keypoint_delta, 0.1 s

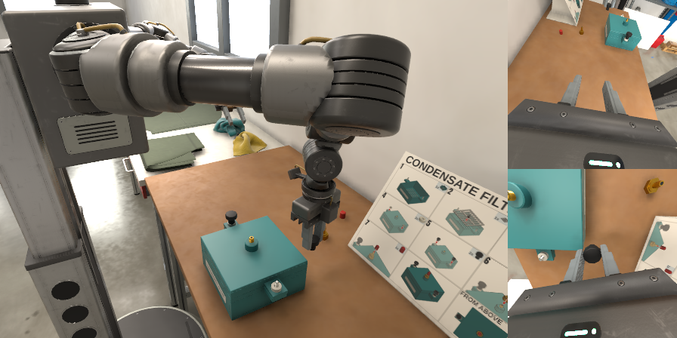R 132 499 570, 0 100 0, 74 0 67, 30. L -63 419 1127, 33 53 -78, -92 -1 -40, 40. Base. Camera 1454, 0 48 88, 100 0 0

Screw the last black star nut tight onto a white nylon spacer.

R474500473504501505494501496 L500500500 B500500500
